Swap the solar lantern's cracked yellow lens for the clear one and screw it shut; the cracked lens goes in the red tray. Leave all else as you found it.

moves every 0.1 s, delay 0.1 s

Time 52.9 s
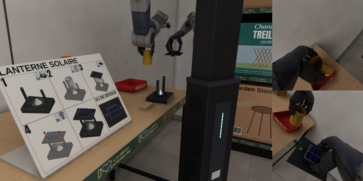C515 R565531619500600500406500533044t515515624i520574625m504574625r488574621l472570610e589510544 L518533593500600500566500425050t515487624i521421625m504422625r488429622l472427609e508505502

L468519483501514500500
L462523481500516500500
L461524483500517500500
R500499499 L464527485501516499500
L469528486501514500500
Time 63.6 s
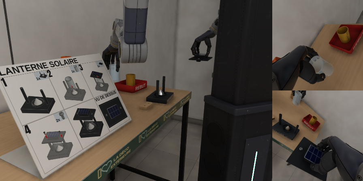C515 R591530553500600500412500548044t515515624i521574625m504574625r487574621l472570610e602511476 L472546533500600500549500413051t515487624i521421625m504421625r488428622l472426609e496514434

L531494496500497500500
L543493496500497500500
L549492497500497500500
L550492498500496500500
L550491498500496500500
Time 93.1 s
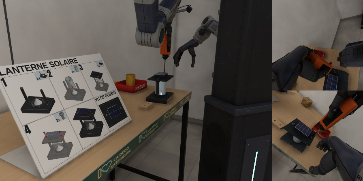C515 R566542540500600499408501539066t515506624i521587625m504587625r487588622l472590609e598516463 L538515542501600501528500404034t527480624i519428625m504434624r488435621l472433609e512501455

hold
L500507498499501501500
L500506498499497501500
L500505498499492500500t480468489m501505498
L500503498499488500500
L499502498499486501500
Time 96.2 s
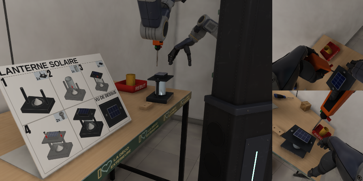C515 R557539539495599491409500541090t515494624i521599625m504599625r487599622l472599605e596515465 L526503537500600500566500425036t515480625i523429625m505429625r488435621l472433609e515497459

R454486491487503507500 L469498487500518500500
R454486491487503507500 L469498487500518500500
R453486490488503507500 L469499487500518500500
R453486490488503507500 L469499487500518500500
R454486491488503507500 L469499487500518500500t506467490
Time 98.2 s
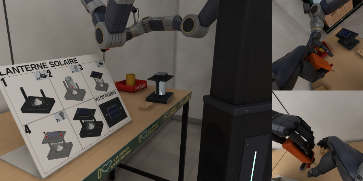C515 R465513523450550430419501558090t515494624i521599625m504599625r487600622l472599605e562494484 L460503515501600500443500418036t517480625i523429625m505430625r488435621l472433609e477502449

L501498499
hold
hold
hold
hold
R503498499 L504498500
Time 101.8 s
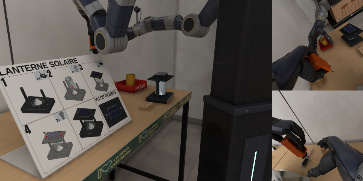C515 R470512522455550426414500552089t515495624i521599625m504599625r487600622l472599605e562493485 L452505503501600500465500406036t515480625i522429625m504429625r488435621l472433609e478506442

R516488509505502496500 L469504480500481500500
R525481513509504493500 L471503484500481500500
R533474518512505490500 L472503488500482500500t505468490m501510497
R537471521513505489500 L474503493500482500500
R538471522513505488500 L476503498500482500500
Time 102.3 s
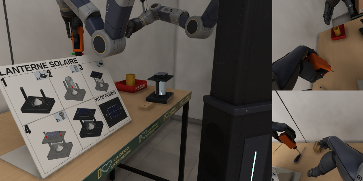C515 R482503530458566437418503558089t515495624i521599625m504599625r487600622l472599605e567495487 L434508495502600501499501400036t515480625i522429625m504429625r488435621l472433609e476508438

R538470523513506488500 L478504504500482500500
R537470523514506488500 L479503509500481500500
R537470522514505488500 L481503514500481500500
R538470522514505488500 L483503518500482501500
R538471522514506488500 L485503524500482501500
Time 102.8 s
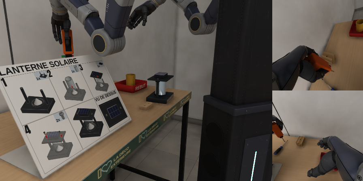C515 R502489544470587461427505568089t515495624i521599625m504599625r487600622l472599605e572491495 L422511500503600501534500406036t516480625i522429625m505429625r488435621l472433609e476507439

R537472521513506488500 L487502529501481500500
R537472521513506488500 L489502533501482500500
R537472522514505488500 L489503536500482500500
R536472521514505489500 L489503537500481501500
R534474520512505489500 L490503536500481501500
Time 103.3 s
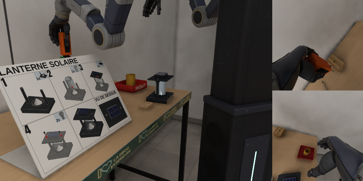C515 R523474557488598487436502577089t515495624i521599625m504599625r487600622l472599605e578482504 L414514518503600502564499423036t516480625i522429625m505429625r488435621l472433609e475502447

R526480515509504491500 L491508535501483500500
R517487509507503494500 L491513531501485500500
R509493503 L495517518500490501500
L499516506
L502509500
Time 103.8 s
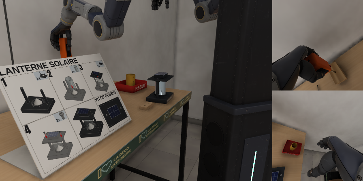C515 R533467563500600500440500580089t515495624i521599625m504599625r487600622l472599605e581476508 L409521533503600502581499442036t516480625i522429625m505429625r488435621l472433609e474495456

L502501498501500500500
hold
hold
hold
hold
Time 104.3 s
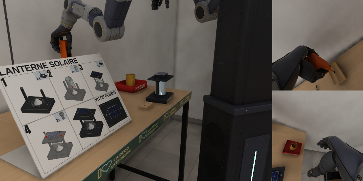C515 R533466563500600500440500580089t515495624i521599625m504599625r487600622l472599605e581476508 L409523532503600503581499442036t516480625i522429625m505429625r488435621l472433609e475496456

L501503499500500501500
R502499499 L500508499
L501512499499500501500
L501514499
L501520499
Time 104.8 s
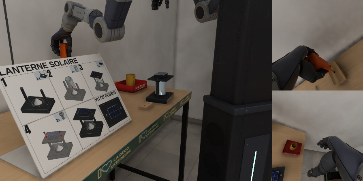C515 R533466563500600500440500580089t515495624i521599625m504599625r487600622l472599605e581476508 L409528533502600502581500442036t516480625i522429625m505429625r488435621l472433609e475497455

L501524499t502468490
L501525498
L501523498
L501517499
L502511499t502475494i499515496m500508498
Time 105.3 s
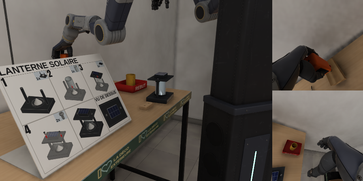C515 R533466563500600500440500580089t515495624i521599625m504599625r487600622l472599605e581476508 L409541532502600502581500442036t516480625i522429625m505429625r488435621l472433609e476499453

L502505499t501491499i500505499m500503499
Lt500501500i500499500m500499500r500499500l500499500
Lt500502500i500498500m500498500r500497500l500497500
Lt500502500i500497500m500497500r500496500l500496500
Lt500503500i500496500m500496500r500495500l500495500
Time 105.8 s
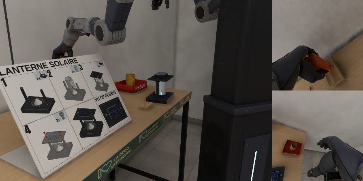C515 R533466563500600500440500580089t515495624i521599625m504599625r487600622l472599605e581476508 L409544533501600502582500442041t516483625i522426625m505427625r488433621l472431609e476499452

Lt500510499i500489500m500489500r500485500l500484500
Lm500489500l500483500
Lt500506500i499493500m499493500r500488500
Lr500494500
hold
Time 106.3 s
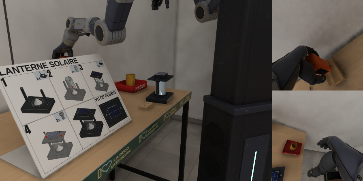C515 R533466563500600500440500580089t515495624i521599625m504599625r487600622l472599605e581476508 L409544533501600502581500442062t515492624i521415625m504415625r488416622l472412609e476499452

Lt500499500
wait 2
L501490499
L501480499
L501468499
L501460498
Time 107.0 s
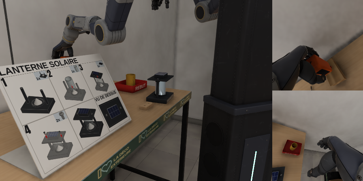C515 R533466563500600500440500580089t515495624i521599625m504599625r487600622l472599605e581476508 L409540533501600502582500442062t515492624i521415625m504415625r488415622l472412609e476499453

L502455497
L503456493
L507460482
L511466472
L511476473
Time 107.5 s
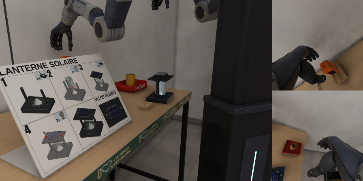C515 R533466563500600500440500580089t515495624i521599625m504599625r487600622l472599605e581476508 L410518529501600502582501442062t515492624i521415625m504415625r488415622l472412609e475497455

R501499498 L508485480
L504493490
hold
L500500499
hold
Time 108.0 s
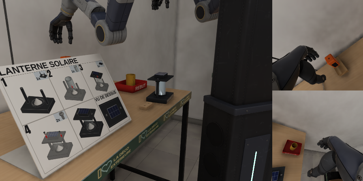C515 R533466563500600500440500580089t515495624i521599625m504599625r487600622l472599605e581476508 L414510521501600502581500442062t515492624i521415625m504415625r488415622l472412609e477499452

hold
hold
hold
hold
L501499499
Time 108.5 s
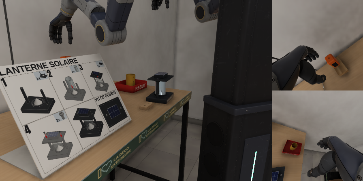C515 R533466563500600500440500580089t515495624i521599625m504599625r487600622l472599605e581476508 L413511520501600502582500442062t515492624i521415625m504415625r488415622l472412609e477499452

hold
hold
hold
hold
hold
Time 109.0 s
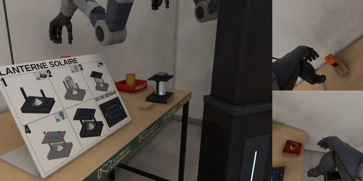C515 R533466563500600500440500580089t515495624i521599625m504599625r487600622l472599605e581476508 L413511521501600502582500442062t515492624i521415625m504415625r488415622l472412609e477499452

done
